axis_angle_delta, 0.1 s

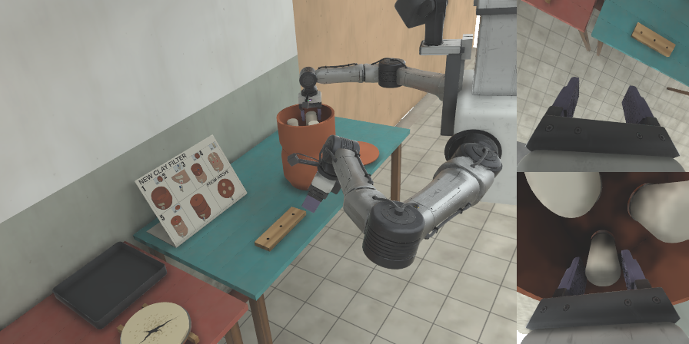R 655 -401 285, 0 0 -100, 95 31 0, 56. L 424 301 378, 47 0 -88, 0 -100 0, 70. Base. Camera 83 1254 1086, 40 -76 -51, -91 -38 -14

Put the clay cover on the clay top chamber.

right position: 0.0 0.0 0.1; rotation: 0.00 0.00 -1.00 17.4; gripper: 4.4
left position: 0.0 0.0 0.0
base: 0.0 0.0 0.0
